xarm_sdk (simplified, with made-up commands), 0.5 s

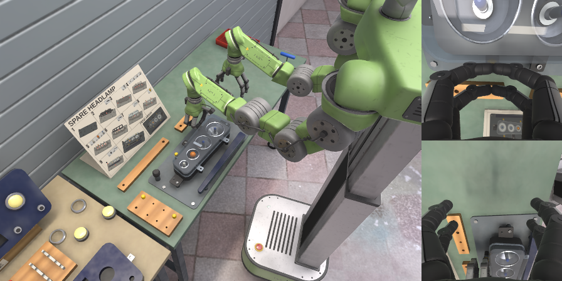R 465 -279 133, 0 1 -100, -97 25 0, 114, tips 19 -65 147, 18 65 147, -18 65 147, -18 -65 146. L 563 -72 65, 0 0 -100, 21 98 0, 0, tips 19 7 131, 18 -5 131, -18 -6 132, -18 7 132. Base. Camera 215 751 1094, 20 -58 -79, -94 -33 0
right.set_servo_cartesian([465.4, -279.1, 133.5, -179.9, 0.5, -104.8])
right.set_gripper_position(769)
right.move_thumb(18.6, -65.0, 146.6)
right.move_index(18.4, 65.1, 146.9)
right.move_middle(-18.4, 65.0, 146.8)
right.move_ring(-18.4, -64.6, 146.3)
left.set_servo_cartesian([563.4, -72.3, 64.9, 180.0, -0.1, 167.6])
left.set_gripper_position(0)
left.move_thumb(18.8, 7.4, 130.9)
left.move_index(18.4, -5.4, 131.1)
left.move_middle(-18.4, -6.4, 131.9)
left.move_ring(-18.4, 6.6, 131.9)
base.move(0.0, 0.0, 0.0)

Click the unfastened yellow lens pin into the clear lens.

right.set_servo_cartesian([464.8, -278.7, 133.9, -179.9, 0.4, -104.8])
right.set_gripper_position(771)
right.move_thumb(18.8, -65.7, 146.7)
right.move_index(18.4, 65.1, 146.6)
right.move_middle(-18.4, 65.4, 147.0)
right.move_ring(-18.4, -64.7, 146.3)
left.set_servo_cartesian([559.5, -70.4, 38.8, 180.0, -0.2, 167.6])
left.set_gripper_position(4)
left.move_thumb(18.8, 0.8, 125.8)
left.move_index(18.4, 6.0, 123.9)
left.move_middle(-18.4, 5.7, 123.5)
left.move_ring(-18.4, -5.6, 123.5)
